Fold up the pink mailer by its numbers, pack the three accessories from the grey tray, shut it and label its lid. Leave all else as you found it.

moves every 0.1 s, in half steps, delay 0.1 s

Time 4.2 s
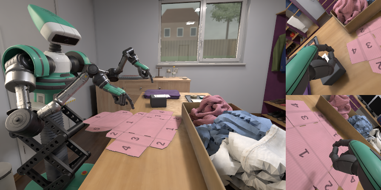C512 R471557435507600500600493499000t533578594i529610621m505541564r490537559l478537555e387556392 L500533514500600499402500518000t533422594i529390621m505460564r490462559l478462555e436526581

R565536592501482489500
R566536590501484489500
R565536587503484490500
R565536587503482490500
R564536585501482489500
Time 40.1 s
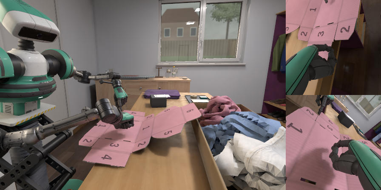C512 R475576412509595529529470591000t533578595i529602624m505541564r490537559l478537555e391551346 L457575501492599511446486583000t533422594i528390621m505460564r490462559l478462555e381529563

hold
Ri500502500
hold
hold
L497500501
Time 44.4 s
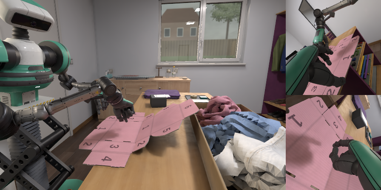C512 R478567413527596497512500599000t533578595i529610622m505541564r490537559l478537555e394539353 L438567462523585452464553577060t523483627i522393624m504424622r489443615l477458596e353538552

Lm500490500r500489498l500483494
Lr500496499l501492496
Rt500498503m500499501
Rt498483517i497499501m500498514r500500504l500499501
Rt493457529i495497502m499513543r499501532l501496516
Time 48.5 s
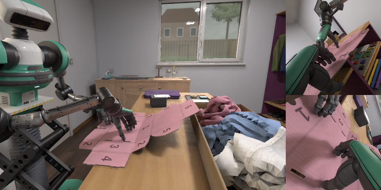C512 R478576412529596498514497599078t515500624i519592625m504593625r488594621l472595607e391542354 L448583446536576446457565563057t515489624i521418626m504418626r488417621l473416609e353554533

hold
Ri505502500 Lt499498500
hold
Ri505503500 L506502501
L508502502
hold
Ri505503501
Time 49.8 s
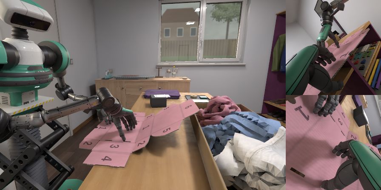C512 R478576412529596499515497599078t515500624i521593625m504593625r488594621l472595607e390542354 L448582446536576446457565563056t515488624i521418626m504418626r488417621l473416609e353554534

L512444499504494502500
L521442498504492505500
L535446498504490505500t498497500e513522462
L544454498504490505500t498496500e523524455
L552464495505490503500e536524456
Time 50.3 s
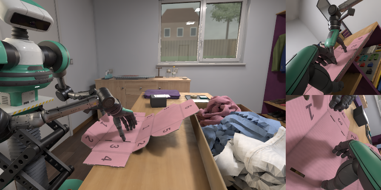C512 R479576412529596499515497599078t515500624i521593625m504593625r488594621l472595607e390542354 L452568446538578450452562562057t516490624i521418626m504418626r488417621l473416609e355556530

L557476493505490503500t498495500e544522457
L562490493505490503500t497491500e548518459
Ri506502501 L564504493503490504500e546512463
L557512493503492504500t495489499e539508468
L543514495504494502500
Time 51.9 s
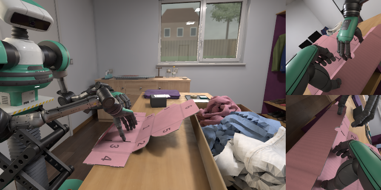C512 R479576411529596499515496599078t515500624i521594625m504593625r488594621l472595607e390542354 L468563446537586466435550557049t512482624i521418626m504418626r488417621l473416609e367562514

L440508525510498512500t499504500
L448510536514504516500t501504500e471492526
L462504552523506525500t503503500
L475498557526506529500t503502500
L486496549521506524500
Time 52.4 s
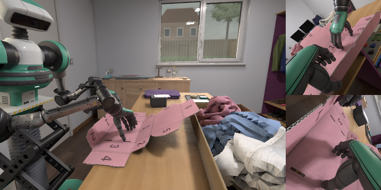C512 R479576412529596499515496599078t515500624i521594625m504593625r488594621l472595607e390542354 L454564455526594477429534562054t513487624i521419626m504418626r488417621l473416609e359561519

L493496532513504518500t501501500
L499498515506502510500
L502502505503502504500
L502502501
hold
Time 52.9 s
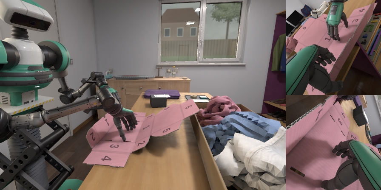C512 R479576412529596499515496599078t515500624i521594625m504593625r488594621l472595607e390542354 L451564463513598488428518567055t515488624i521419626m504418626r488417621l473416609e365559523

Ri505500501
R496528500t500501500i505498501m500499500r500499500 L504500500t500498500i500502500m500503500r500502500l500503500
R496518500 L517490506498496508500t501497500m500501500r500505500l500505500
R497508501494500504500 L532476516494492520500t501487499i500506499m500503499
R498490504499506502500 L552456529488486532500t500497500i500503499m500503499
R499474506502516501500i504498501 L568440539485482542500t500491499i500506499m500504499
R497470514505534503500i499499500 L575432543483480547500t500504500i500499500m500502500
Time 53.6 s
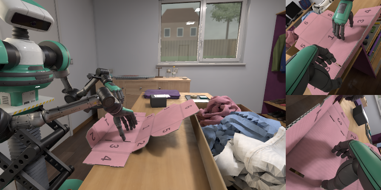C512 R478576412528596499517496598077t515501624i525592626m504593625r488593621l472595607e390542354 L457558466500599483422510562043t515480624i521423625m504421625r488422621l473420609e377559521

R492482520510552507500i496500500 L576434541478478547500e615450498
R489492526513562509500i496501499 L577450530474474543500t500505501e588452500
R491492527513566509500 L578468520467470537500
R491492527513568509500 L579484509462466535500
R489494526513568509500i499500500 L580494503460464534500
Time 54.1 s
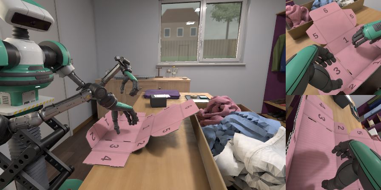C512 R476571417520598495561491579076t515501624i522592625m504593625r488593621l472595607e386546356 L477543474467584457411487544047t515484624i521423625m505423625r488422621l473420609e405548518

R489496526513568509500 L579496500461464532500
R489496526515568510500 L577498499461464532500
R489494526515568510500 L574498500461464532500
R488496523512566511500e511506544 L572498499462464530500
R489502521511560510500e523492521 L559500499469470525500
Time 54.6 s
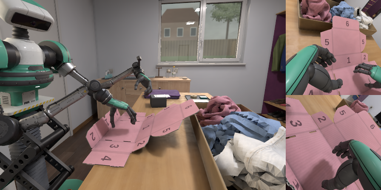C512 R474570423509600499595492531076t515501624i521592625m504593625r488593621l472595607e383554370 L496540473464553423407471524047t515484625i521423625m505423625r488422621l473420609e415542510

R494510517510552507500e527486509 L539502498480478517500
R495520511506534505500e519488498 L521502499489488508500
R495528504503516504500e506496496
R497530501e496502498 L500502500
R499526502
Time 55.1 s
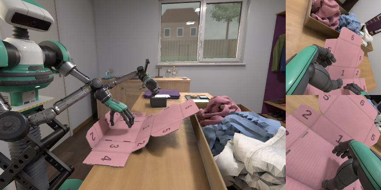C512 R471573428502600505599499486076t515501624i521592625m504593625r488593621l472595607e387552373 L508539472473529408410459514047t515484625i521423625m505423625r488422621l473420609e418539507

R500518500
R500512500
hold
hold
hold
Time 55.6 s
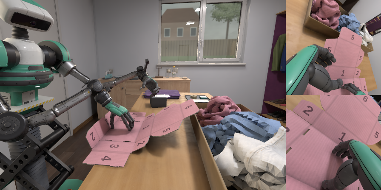C512 R471578428502600505599499484077t515501624i521592625m504592625r488593621l472595607e387552373 L507539472473529408409460514047t515484625i521423625m505423625r488422621l473420609e418539507

hold
Rt500501501
L498498499
hold
R498510499t501502500
Rt501500500
Rt500504500i500497500m500499500
Rt500507500i500496500m500498500
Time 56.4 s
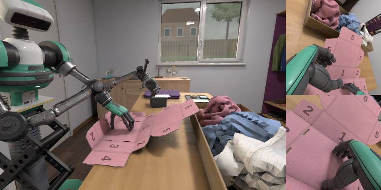C512 R471577428501600505599499484076t515501625i521592625m504592625r488593621l472595607e387552373 L507539472473529408410460513047t515484625i521423625m505423625r488422621l473420609e418539507

R498512499
R498514499t500505500i500499500
R498516499i500501500m500499500
R500518500t501503500i500502500
hold
Rt501502501i500502500
R499518497m500500501
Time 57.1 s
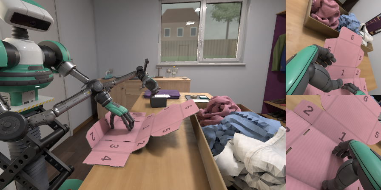C512 R471578428501600505599500485076t514501624i521591625m504592625r488593621l472595607e387552373 L507539472473529408409460514047t515484625i521423625m505423625r488422621l473420609e418539507

hold
R498518499499500497500t501502500
R496516500498500486500
R493514501496500473500
R491514500495498466500
R493516501495498466500t501502501
R493518501495500466500
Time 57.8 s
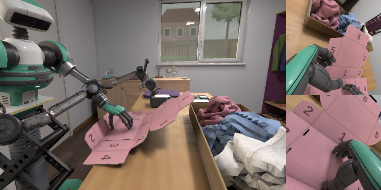C512 R471577428517598503597483485076t514500624i521591625m503591625r488593621l472595607e382554370 L507539472473529408409460514047t515484625i521423625m505423625r488422621l473420609e418539507

R495518502496500464500
R495520502496498464500
R496522500495498466500
R497522501495498466500
R499520502495498466500
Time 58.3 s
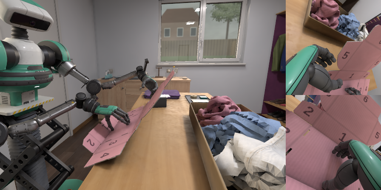C512 R470575428544590500589456486077t513500624i521591625m503591625r488593621l472595607e373557366 L507539472473529408409460514047t515484625i521423625m505423625r488422621l473420609e418539507

R502522501496500478500
R507522499498500490500
hold
hold
L504508493t500494500i500504501m499504501r500505500l500506500
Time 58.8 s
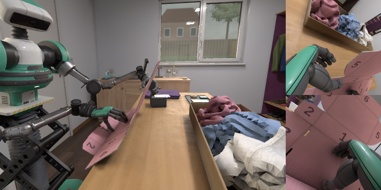C512 R468575428560580497579440487076t513501624i521591625m503592625r488593621l472595607e369558365 L507539472473529408409460514047t515484625i521423625m505423625r488422621l473420609e418539507

L502512483t500489500i500510501m499510501r500510500l500511500e492510503
L498518470502498501500t500487500i500512500m500512500r500512500l500513500e487514504
L495520461i500510500l500507500e483518498
L491520455t500492498i500506499m500503499r500507500l500505500e482518495
L491520453499500502500t500499500m500502500r500502500l500501500e483518498
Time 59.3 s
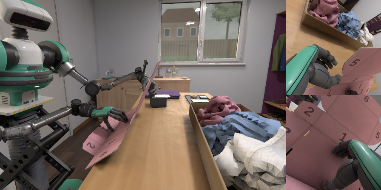C512 R468575428560580497579440487076t513500624i521591625m503592625r488593621l472595607e369558365 L505541467474530408409460512025t515473625i521433626m504433626r488433622l473432609e415542507

L492518451t500497499i500503499m500501500r500503500l500502500e482518495
L491520453t501488496i500508498m500504499e484516496
L492516462t500501500i500499500m500501500e487510503
L497512476t501493498i500503499m500502499l500501500e491506504
R513520497498498504500 L497510487499500497500t501487496i499506498m500504499e490508502
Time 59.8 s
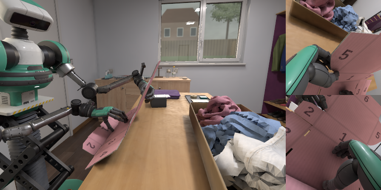C512 R468575428560580497579440487076t513500624i521591625m503592625r488593621l472595607e369558365 L501545453474530408409460513008t516462622i521441624m504438625r488438622l473436609e411546506

R513520496498498508500 L498510495498500495500t502482493i499509497m500505498
R516520495502500514500 L501514498497500489500t499508503i500495502m500500501
R517522493503502520500 L504520500497500485500t499510503i501496501m500497501r500504500l500504500
R517522493502500523500 L504522500497500483500t499505502i501500500m500498501
R516524495502500523500e523494503 L504522502497500483500t499505502i500500501m500499501r500499500l500499500e484510510
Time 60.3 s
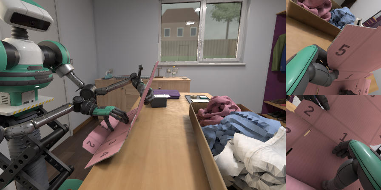C512 R469575428551586499585449487076t513500624i521591625m503592625r488593621l472595607e371558366 L500548452477530408406467513009t516463623i521439625m504439625r488439622l472437609e407549506

R514524494502500523500 L502524501497500485500t500503501i500500501e483510516
R512524495502500519500 L502520501497500487500r500497500e487508512
Lr500499500
hold
R503502499500500500500
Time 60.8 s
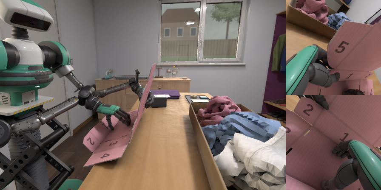C512 R470576428536593501593465486076t514500624i521591625m504591625r488593621l472595607e376556367 L500553452480531407403480514015t515467624i521438626m504438626r488438622l472436609e404551508

hold
hold
L500500500
Li499501499
R503504499500500500500t501503500
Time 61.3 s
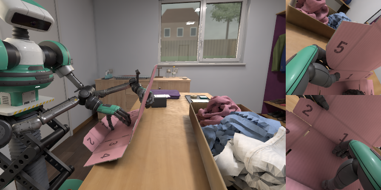C512 R470576428535594501593465486076t514500624i521591625m504591626r488593621l472595607e376556367 L500553452480531407403479514015t515467624i521438626m504438626r488438622l472436609e404551508

R505512498500500509500t501504500i500499500 L496508500499500493500i500502499
R509522496501502521500 L491516500497502485500
R509526496502502528500t501503500 L488522501496502482500
R509526496503502529500i500501500 L493526501496502482500e480512503
R509526496502500526500 L494528499497502485500e482510509
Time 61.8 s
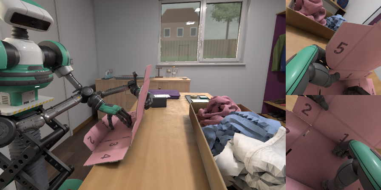C512 R470576428527596502595474485076t514501624i521591625m504592625r488593621l472595607e380555369 L499555452482531407402487515015t515467624i521438625m504438626r488438622l472436609e400553508

R506526496502500526500 L493526501497500485500e480510508
R505526496502500523500t501502501 L493522501498500486500i500503499m500501499e482510504
R502526496501500516500 L495518502499500488500
R499524497500502509500 L484514501496500478500
R497524496 L470510502493500461500e458518499
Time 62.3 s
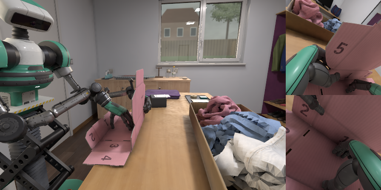C512 R471577428505600505599495485076t514501624i521592625m504592625r488593621l472595607e386553373 L497561452486531406401502515015t515467624i521438625m504438625r488438622l472436609e396556509

R496524495499500502500 L473508504493500465500m500501500e465512507
Li499503500
Rt501501500 L498504499
R497524496
Lm500502499
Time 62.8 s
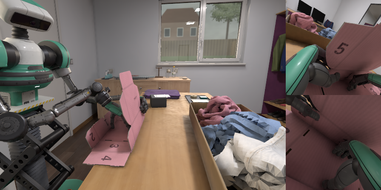C512 R471577428503600505599498485076t514501624i521592625m504592625r488593621l472595607e386553373 L492563453493530405404524514015t515467624i521438626m504438625r488438622l472436609e390558509

Lt500502500i500502499m500500499r500499500l500498500
L502504501502500505500t500508500i500495499m500494499r500493500l500493500
L503506504503500513500t500513500i500489499m500491499r500491500l500489500
L504510509504500522500t500517500i500484499m501484500r500486500l500485500
L507514513507500530500t500514500i500481499m501480499r500489500l501489500
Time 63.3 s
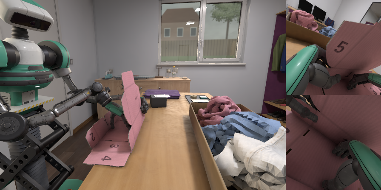C512 R471578428503600505599498485076t514501624i521592625m504592625r488593621l472595607e386553374 L492563453493530405403522514022t515472624i521435625m504435625r488434622l472432609e390558510

L506514519505500530500i500484499m501483499r500489500l501493500
L503514524504500522500i500490499m500491500l500495500
L503512529503500517500m499502501r500497500
L500510531503500513500i500501500m499506501
L493506528502500514500i500504501r500501499
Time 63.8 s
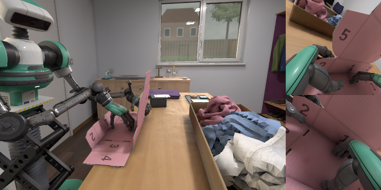C512 R472578428502600505599498485076t514501624i521592625m504592625r488593621l472595607e386553374 L492566458485531406401499515062t515488624i521409624m505412624r488416622l473417609e393556516

L484502519503500517500i500506501m500506500
L480498499504500522500i500507501m500507500r500501500
L481494479504500527500i500507501
L487494464505500530500i500507501m500505500
L494494454504502527500
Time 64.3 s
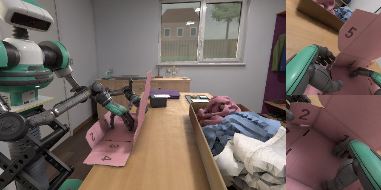C512 R472578428503600505599498485076t514501624i521592625m504592625r488593621l472595607e386553374 L489567462480531407403482514058t515488624i521414625m504417625r488417621l472415609e391555520

L500496457503502520500i500506500m500499500
L504496466502502514500m500497500
L505500482501500507500
hold
L500498509499500497500i500499500
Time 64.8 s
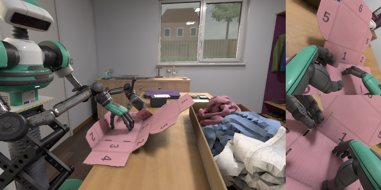C512 R471578428502600505599499485076t514501624i521592625m504592625r488593621l472595607e386553374 L487565453474529408408463514054t515488624i521421625m504419625r488417622l472415609e395553519

L499494524500500491500
L496490543497502483500i500498500
L495484558497502476500
L498482557503508472500i500498500
L505478543513518471500
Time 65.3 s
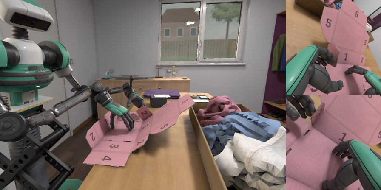C512 R471578428502600505599499485076t514501624i521592625m504592625r488593621l472595607e386553374 L486563461477530407405474515054t515488624i521420625m504418625r488417622l472415609e391554523

L515474523524530470500
L522474505533538470500
L526474498539542468500
L525472495541542467500
L522472491539544468500
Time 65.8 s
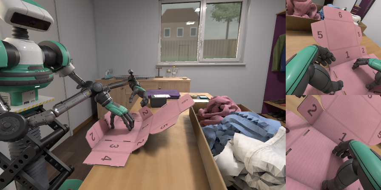C512 R471578428502600505599499485076t514501624i521592625m504592625r488593621l472595607e386553374 L489557468466559427408496540055t515488624i521418625m504418625r488417622l472415609e403545526

L521476490537544467500
L516484486531548466500
L511488483522554466500
L510492480516556468500
L508494480516556470500
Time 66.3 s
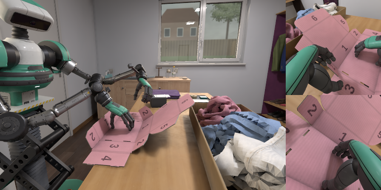C512 R471578428502600505599499485076t514501624i521592625m504592625r488593621l472595607e386553374 L493553467465586463431503572055t515488624i521418625m504418625r488417622l472415609e418532522

L506496479515558467500
L506496479515558467500
L506496480514558469500
L505496482514556469500
L504498484511546474500
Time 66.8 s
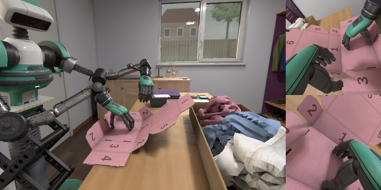C512 R471578428502600505599499485076t514501624i521592625m504592625r488593621l472595607e386553374 L495551462483598494486504599055t515488624i521418625m504418625r488417622l472415609e427523514

L504498488508532484500
L503500495505516491500
hold
L503502499500500500500
hold
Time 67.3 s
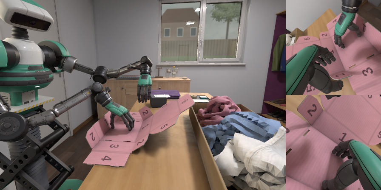C512 R471578428502600505599499485076t514501624i521592625m504592625r488593621l472595607e386553374 L496551460498600503512497599055t515488624i521418625m504418625r488417622l472415609e429520511

L503502499t500498500i500502500m500502500r500502500l500501500
L507512499501500503500t500496500m500501500r500503500l500503500
L513524496501500507500t500499500i500501500m500501500r500501500l500501500
L518538491500500509500t500496500i500502500m500501500r500501500l500501500
L521550490500502509500t500501500i500501500
